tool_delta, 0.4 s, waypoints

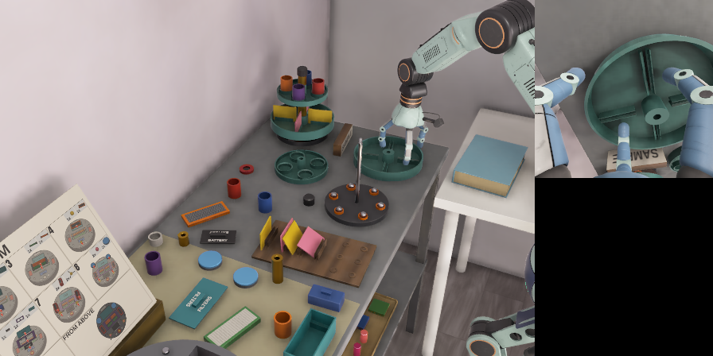R 367 998 1531, -4 100 -3, -88 -5 -47, 108, tips 0 -62 146, 54 31 147, -54 31 147. Base. Camera 1025, -2 58 81, 100 3 0

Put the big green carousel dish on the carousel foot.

R499500506500500500501t500500500i500500500m500500500
